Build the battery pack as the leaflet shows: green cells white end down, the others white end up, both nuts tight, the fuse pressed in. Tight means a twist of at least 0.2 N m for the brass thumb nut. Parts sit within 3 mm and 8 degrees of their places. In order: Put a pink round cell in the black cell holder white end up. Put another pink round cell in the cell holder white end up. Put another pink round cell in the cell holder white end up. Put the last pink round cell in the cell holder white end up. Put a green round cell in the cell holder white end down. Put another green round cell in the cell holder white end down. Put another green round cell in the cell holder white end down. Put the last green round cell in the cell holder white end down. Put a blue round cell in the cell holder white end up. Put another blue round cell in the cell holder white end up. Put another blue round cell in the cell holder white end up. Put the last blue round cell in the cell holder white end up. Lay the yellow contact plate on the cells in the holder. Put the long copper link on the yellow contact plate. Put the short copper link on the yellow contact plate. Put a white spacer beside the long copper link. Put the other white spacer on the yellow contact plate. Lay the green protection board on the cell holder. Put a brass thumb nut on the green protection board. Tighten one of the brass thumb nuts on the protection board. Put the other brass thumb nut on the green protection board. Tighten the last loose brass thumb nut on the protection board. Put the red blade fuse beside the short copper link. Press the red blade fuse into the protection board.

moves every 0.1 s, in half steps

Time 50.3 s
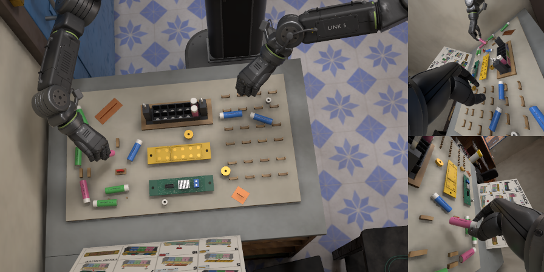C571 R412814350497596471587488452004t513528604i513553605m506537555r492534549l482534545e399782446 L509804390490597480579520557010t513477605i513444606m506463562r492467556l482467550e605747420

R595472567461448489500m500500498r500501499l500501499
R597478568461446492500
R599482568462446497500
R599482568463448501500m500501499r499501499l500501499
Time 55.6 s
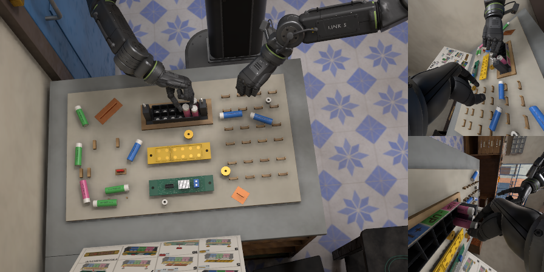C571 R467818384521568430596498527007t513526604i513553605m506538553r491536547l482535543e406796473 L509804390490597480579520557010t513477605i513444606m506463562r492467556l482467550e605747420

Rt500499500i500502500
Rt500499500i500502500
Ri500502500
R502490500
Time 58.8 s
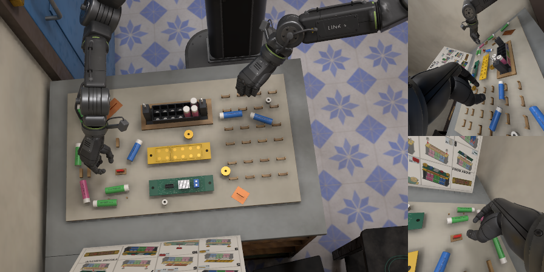C571 R414818343523596482440500420011t513523604i513555605m505537562r492534555l482533550e411793444 L509804390490597480579520557010t513477605i513444606m506463562r492467556l482467550e605747420

R446510465478570477500
R444514463477570481500
R444514463475568483500
R444516461476564487500
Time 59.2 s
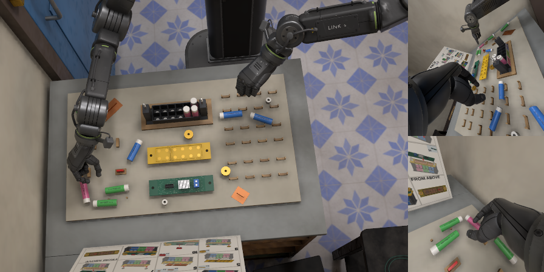C571 R406820336524590464416501446011t513523604i513555605m505537562r492534555l482533550e419796440 L509804390490597480579520557010t513477605i513444606m506463562r492467556l482467550e605747420

R448518464478556490500
R457520469481544494500
R471524480486530497500
R483522491492518500500
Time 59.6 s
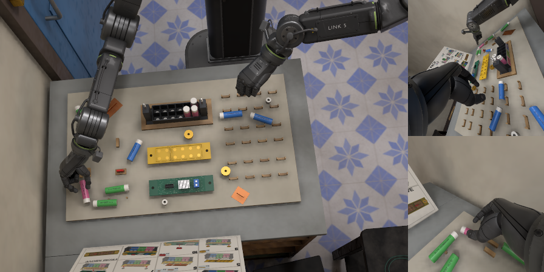C571 R397824330516584448404501471011t513523604i513555605m505537562r492534555l482533550e425796435 L509804390490597480579520557010t513477605i513444606m506463562r492467556l482467550e605747420

hold
hold
hold
hold
R502510502
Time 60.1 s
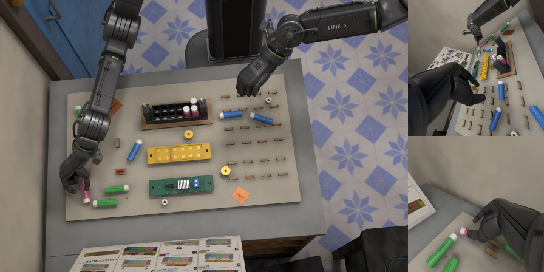C571 R397825330514583447403500474011t513523604i513555605m505537562r492534555l482533550e426796434 L509804390490597480579520557010t513477605i513444606m506463562r492467556l482467550e605747420

R502522502
R502534502500502500500
R500538502
R500536502
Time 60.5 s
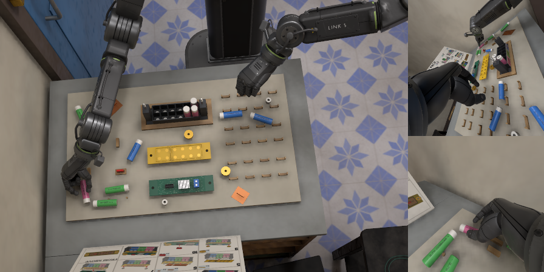C571 R397830329514583447403500475011t513523604i513555605m505537562r492534555l482533550e427796434 L509804390490597480579520557010t513477605i513444606m506463562r492467556l482467550e605747420

R502528502
R502516502
hold
R502502502
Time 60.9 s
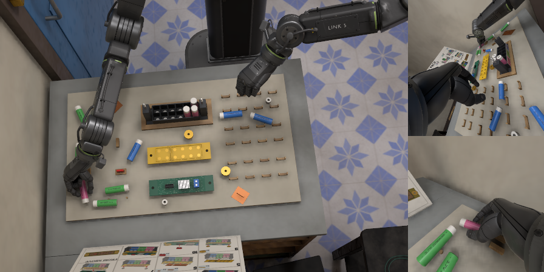C571 R397834329514583447403500475011t513523604i513555605m505537562r492534555l482533550e428797434 L509804390490597480579520557010t513477605i513444606m506463562r492467556l482467550e605747420

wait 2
Rt499500500
hold
Rt499505500i500496500
hold
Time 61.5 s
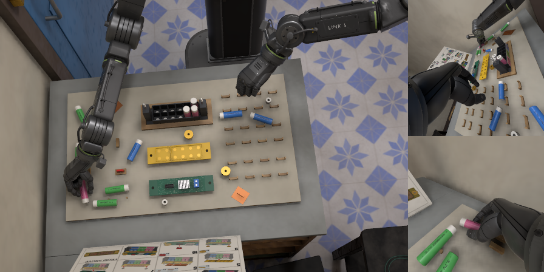C571 R397834329514583447403500475010t513523605i513555605m505537562r492534555l482533550e428797434 L509804390490597480579520557010t513477605i513444606m506463562r492467556l482467550e605747420

Ri500496500
Rt500502500i500499500
Rt500509498i501492498m500500499r500500499l500500499
Rt501516495i503485495m500500497r500500497l500500498
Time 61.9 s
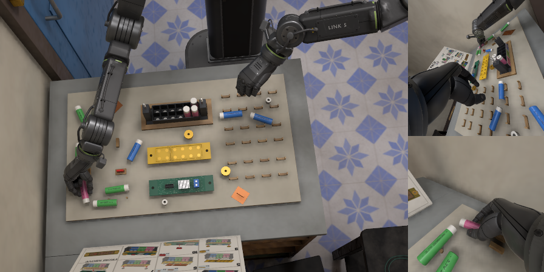C571 R397834330514583447403500475007t513525605i513552605m505537562r492534555l482533550e428797434 L509804390490597480579520557010t513477605i513444606m506463562r492467556l482467550e605747420

Rt501521492i503482493l501500498
Rm500500497l501500498
R500496502t501521492i503482493m500500497r500500498l501501498
R500492502t501517494i503484494r500500498
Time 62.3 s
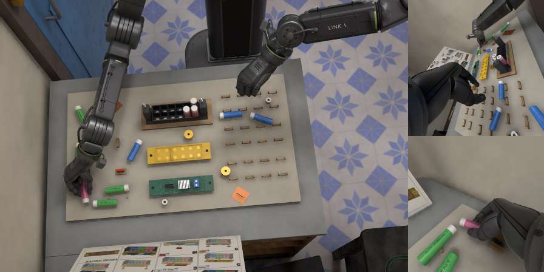C571 R397834329514583447403500475005t513527604i514552605m506537558r492534552l482534547e428797434 L509804390490597480579520557010t513477605i513444606m506463562r492467556l482467550e605747420

R500486502t500511497i501490497m500500497r500500498l500500498
R502480502t501509497i501491497r500500498l500500498
R502478502i501491497m500500497r500500498
R502480502r500500498l500500498e490494498
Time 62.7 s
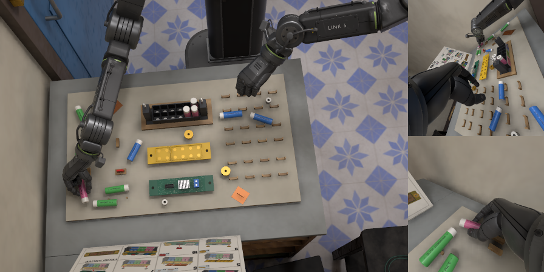C571 R397832329514583447403500475006t513526604i513552605m506537555r492534550l482534545e427797434 L509804390490597480579520557010t513477605i513444606m506463562r492467556l482467550e605747420

R502484502m500500498r500501498
hold
hold
hold
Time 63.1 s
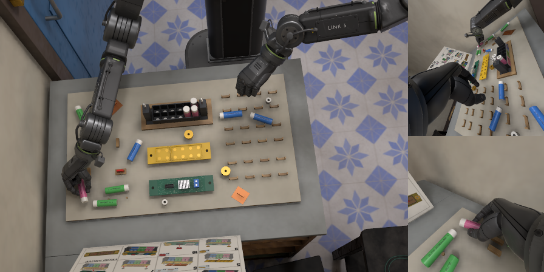C571 R397830329514583447403500475006t513526604i513552605m506537554r492535548l482534544e426796434 L509804390490597480579520557010t513477605i513444606m506463562r492467556l482467550e605747420

R502480502500498500500
R503464507500496500500m500501499r500501499l500501499
R512448523500488500500
R522442545500480500500
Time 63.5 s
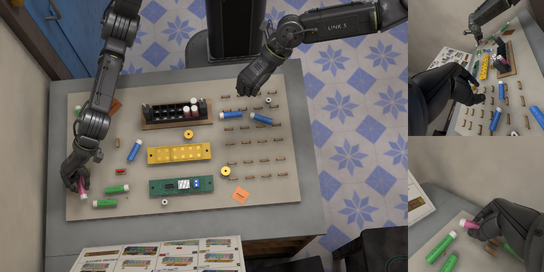C571 R398825331516583447404500471006t513526604i513552605m506538553r492536547l482535543e425796436 L509804390490597480579520557010t513477605i513444606m506463562r492467556l482467550e605747420

R537444572500468500500t502511497
R549454593500460500500t502513496i502488496
R557466607500452500500t502515496i502486496
R558476609500446500500t502516495i502485495
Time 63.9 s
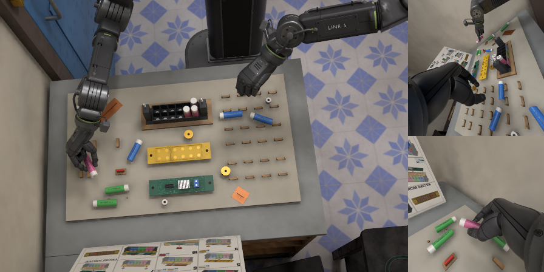C571 R404818344525583451411499454006t513527604i513552605m506538553r492536547l482535543e418800450 L509804390490597480579520557010t513477605i513444606m506463562r492467556l482467550e605747420

R559484607500442498500t502518494i503483493e440492613
R559486605500440498500t502519493i503480492e436478608
R557488605500440498500
R558488603500438498500
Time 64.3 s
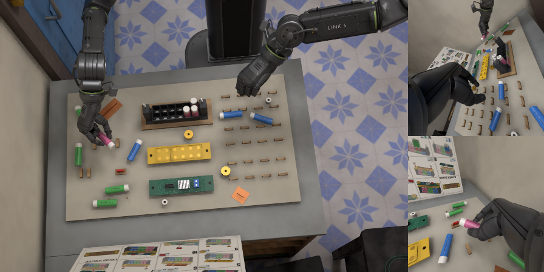C571 R415816363541583463433499425005t513527604i513552605m506538553r492536547l482535543e409798469 L509804390490597480579520557010t513477605i513444606m506463562r492467556l482467550e605747420

R558488603500438498500
R558488601500438498500
R558488603500440498500
R558492603500440500500
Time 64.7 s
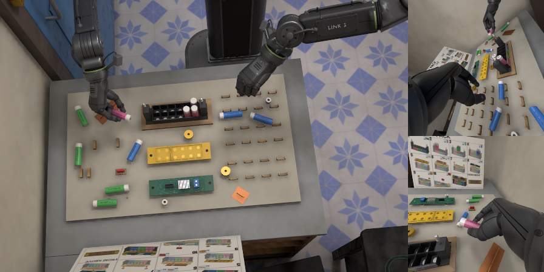C571 R423814378550583477458500409005t513527604i513552605m506538553r492536547l482535543e401791484 L509804390490597480579520557010t513477605i513444606m506463562r492467556l482467550e605747420

R558504603500442500500
R558520601502444498500
R552546591502448498500
R543570575500452498500
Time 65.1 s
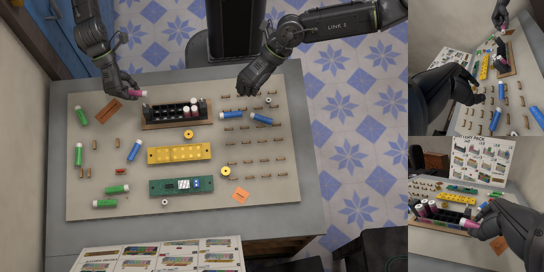C571 R433817395554584494489500401005t513527604i513552605m506538553r492536547l482535543e397783495 L509804390490597480579520557010t513477605i513444606m506463562r492467556l482467550e605747420

R529582550500462498500
R517582530500472500500
R507566516500482500500
R502548509
